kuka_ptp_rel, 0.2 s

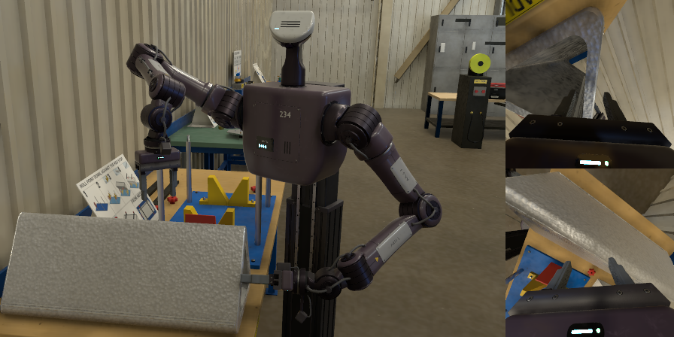R joints 133 42 -122 119 -74 25 94, 421 -181 300, 1 0 -100, 93 -38 1, 70. L joints -30 31 -7 108 -38 27 157, 364 81 111, 52 -86 -2, 75 44 50, 52. Torso joints 723. Base. Camera 1249 769 715, -77 -58 -27, -61 79 2

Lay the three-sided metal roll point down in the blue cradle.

L: PTP_REL {A1 2.73, A2 -1.89, A3 -2.32, A4 -0.92, A5 0.31, A6 -2.40, A7 -0.36}
